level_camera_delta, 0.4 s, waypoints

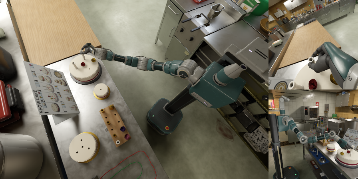R -354 811 678, -85 53 -6, -8 -1 100, 8, tips 16 29 124, 16 60 125, 6 45 63, -10 43 56, -22 42 51. Base. Camera 1822, 7 91 40, 100 -8 0

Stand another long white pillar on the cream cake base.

R500528500500500500492t501515495i502486495m500500500r500499500l500500500 B500500500
